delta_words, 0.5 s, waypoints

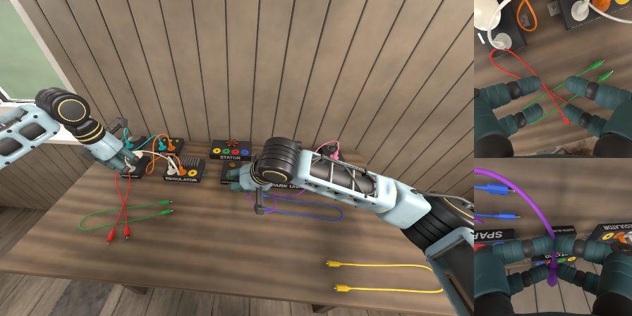R 26 421 338, -23 87 43, -97 -21 -10, 0, tips 19 -4 106, 19 6 106, -19 11 106, -19 -11 106. L -340 388 379, 8 98 16, 91 0 -42, 22, tips 19 19 109, 19 -19 109, -19 -19 109, -19 19 109. Base. Camera 527, 0 68 74, 100 0 0

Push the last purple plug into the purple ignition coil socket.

R right 38 up 19 away 64 tipnear 3 cw 42 tipleft 35 open 1t500513487i500481480m500480481r500520481 L right 0 open 1t500499500i500499500m500500500r500500500 B500500500
